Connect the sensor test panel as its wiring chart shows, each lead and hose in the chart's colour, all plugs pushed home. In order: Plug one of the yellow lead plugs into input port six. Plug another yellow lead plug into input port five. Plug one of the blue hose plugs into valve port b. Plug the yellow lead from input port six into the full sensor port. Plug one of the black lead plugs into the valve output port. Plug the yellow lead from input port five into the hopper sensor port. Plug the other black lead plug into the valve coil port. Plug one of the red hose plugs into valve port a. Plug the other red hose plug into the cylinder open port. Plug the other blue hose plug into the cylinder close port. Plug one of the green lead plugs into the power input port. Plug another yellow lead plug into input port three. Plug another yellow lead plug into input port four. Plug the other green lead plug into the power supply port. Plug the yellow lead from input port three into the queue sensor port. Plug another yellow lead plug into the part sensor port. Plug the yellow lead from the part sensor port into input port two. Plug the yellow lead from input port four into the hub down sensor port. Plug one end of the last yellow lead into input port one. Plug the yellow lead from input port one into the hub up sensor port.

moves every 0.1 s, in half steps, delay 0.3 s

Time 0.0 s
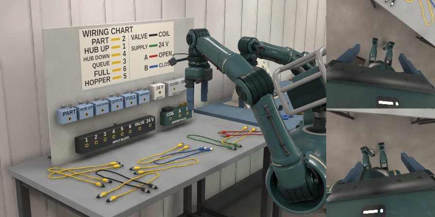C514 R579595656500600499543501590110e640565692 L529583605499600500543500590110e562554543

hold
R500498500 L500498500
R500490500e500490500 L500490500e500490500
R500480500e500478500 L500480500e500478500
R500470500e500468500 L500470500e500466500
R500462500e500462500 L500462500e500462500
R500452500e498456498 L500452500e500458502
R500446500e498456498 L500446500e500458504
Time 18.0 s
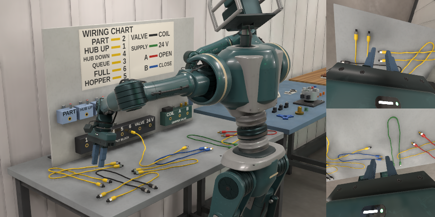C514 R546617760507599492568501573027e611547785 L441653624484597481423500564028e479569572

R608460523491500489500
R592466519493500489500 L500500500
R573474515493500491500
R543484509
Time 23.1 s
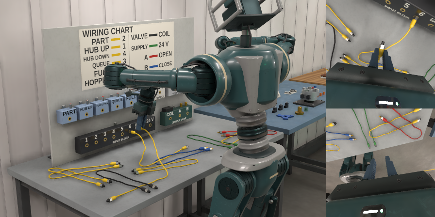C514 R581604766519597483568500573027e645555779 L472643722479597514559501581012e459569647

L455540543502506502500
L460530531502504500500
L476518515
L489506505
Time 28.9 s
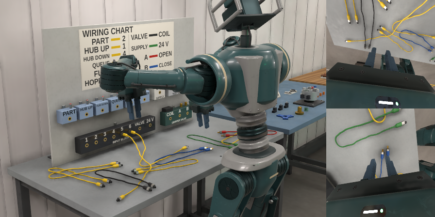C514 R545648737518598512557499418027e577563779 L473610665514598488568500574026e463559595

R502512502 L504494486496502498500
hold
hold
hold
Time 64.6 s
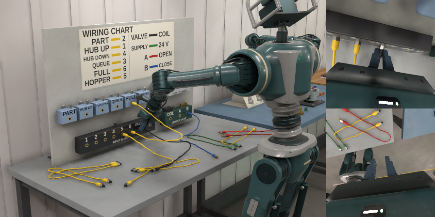C514 R623605799519597482568500573026e686560813 L474654764462585536569500573012e500578675

hold
hold
hold
hold
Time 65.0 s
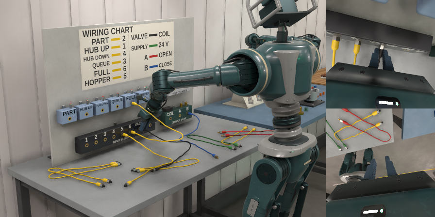C514 R623605799519597482568500573026e686560813 L474654764462585536569500573012e500578675

hold
hold
hold
L507500495498500498512
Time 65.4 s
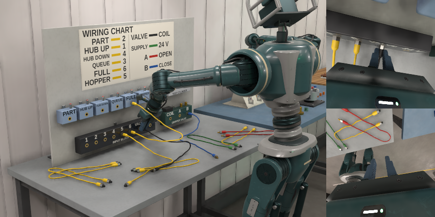C514 R623605799519597482568500573026e686560813 L474654764462585536569500573012e500578675

hold
hold
hold
L509488493
L522464481500498500500
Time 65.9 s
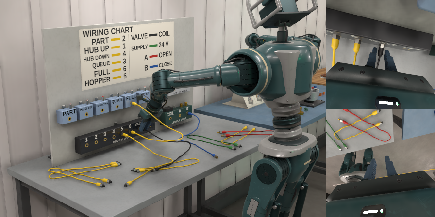C514 R623605799519597482568500573026e686560813 L475654763463586536569500573024e500578675

L543440461500486500503
L564428437498468500500e491454459
L580428421496448498500e494458467
L589438412497430496500
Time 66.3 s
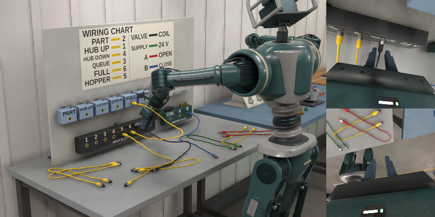C514 R623605799519597482568500573026e686560813 L479648759462586534566500575024e499574670

L594446406497420494500
L594450403497418496500
L589454394498414496500
Re500500500 L582462385499412494500e499490490
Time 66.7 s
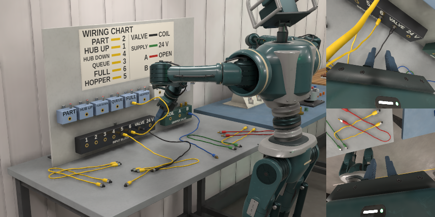C514 R623605799519597482568500573026e686560813 L497634741454588513526499596027e498568665

L560480372499414494500e500480466
L526502364499422494500e502488430
L490528368500436496500e507508394
L456548380500456496500e517520379
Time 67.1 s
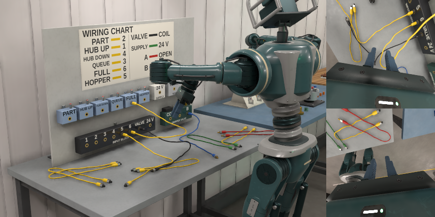C514 R623605799519597482568500573026e686560813 L513626717457589486466499594027e498565662

L434562393498470498500e526522380
L423566402498478498500e533520389
L428572415500484500500e535524413
L436584428500488500500e525520443
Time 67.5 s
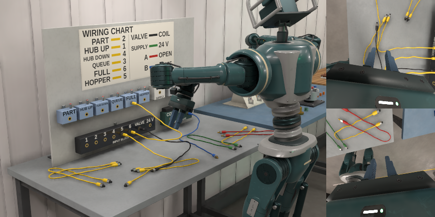C514 R623605799519597482568500573026e686560813 L506635692467590473436500577027e501568638

L456586450500492500500
L479574477
L497550496
hold
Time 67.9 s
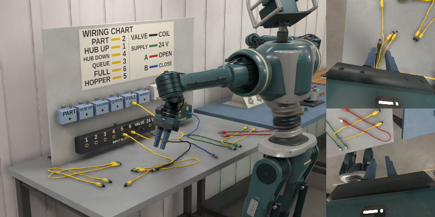C514 R623605799519597482568500573026e686560813 L492652677471591470429500570027e506572625

hold
L500500502
hold
L500500500
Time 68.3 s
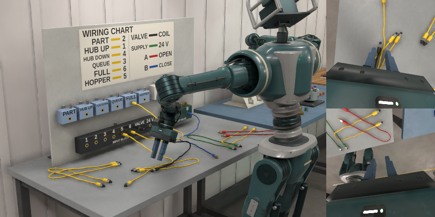C514 R623605799519597482568500573026e686560813 L492658676470591470429500570027e505574626

hold
hold
hold
hold
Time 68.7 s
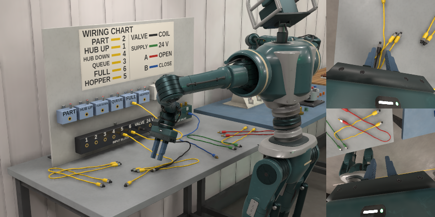C514 R623605799519597482568500573026e686560813 L492658676470591470429500570027e505574626

hold
L497468496502496498500
L488440484504492497500
L462438451507486495500
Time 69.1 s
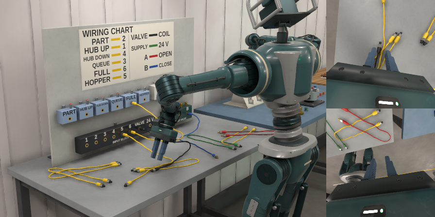C514 R623605799519597482568500573026e686560813 L492658676470591470429500570027e505574626

L436456416509482491500
L418478392509480491500
L417498389511480493500
L422524398511480493500
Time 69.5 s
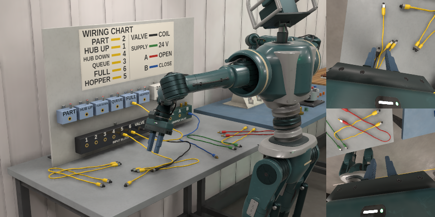C514 R623605799519597482568501573026e686560813 L484647667477593472423500563027e513570613

L434544414509482495500
L458558447504488497500
L484558482502494498500
L500538500
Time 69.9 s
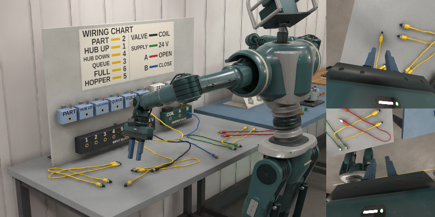C514 R623605799519597482568501573026e686560813 L468651646486596477414500552027e520570605

L502514502
hold
hold
hold
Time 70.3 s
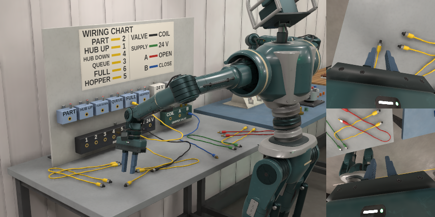C514 R623605799519597482568500573026e686560813 L466659643487597477413500549027e518570607

L504518498
L506536497
L504546497
L500542498e484502518
L500534500
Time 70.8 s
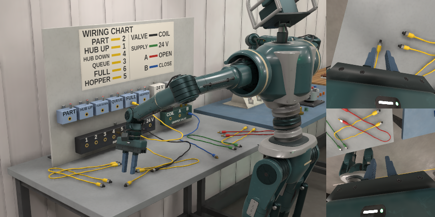C514 R623605799519597482568500573026e686560813 L467662643487597477413500549027e517571608

L500526500502498500500
hold
L500504500
L500504500500500500473
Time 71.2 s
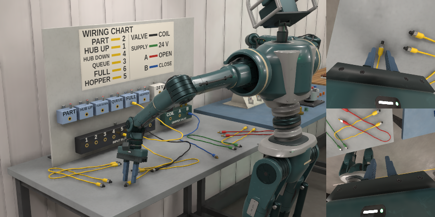C514 R623605799519597482568500573026e686560813 L467670643487597477413500549027e514572612

hold
hold
hold
hold
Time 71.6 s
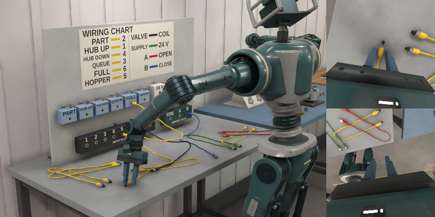C514 R623605799519597482568501573026e686560813 L467671643487597478413500549023e514572611

hold
hold
hold
L500472500498502500500
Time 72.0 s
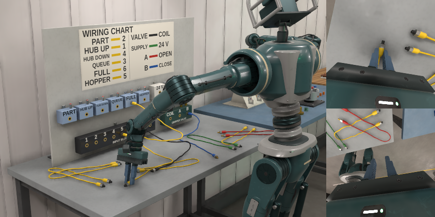C514 R623605799519597482568500573026e686560813 L467671643487597478413500549012e514572612

L501438506498504500500
L506406533500514500500
L513392558500524500500
L517392581500534500500
